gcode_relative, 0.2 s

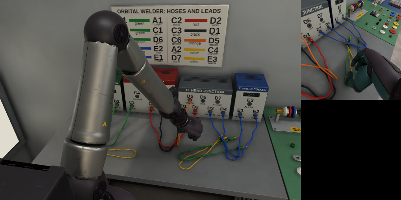R 514 -210 117, 36 25 -90, 28 -95 -15, 7, tips 17 32 106, 18 63 108, 7 44 74, -10 40 66, -21 39 60. Base. Camera -269 -260 761, 83 21 -53, 21 -98 -5

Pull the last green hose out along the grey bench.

G91 G1 X-17.1 Y4.0 Z-7.4 A-0.6 B-0.3 C5.6 S6.8
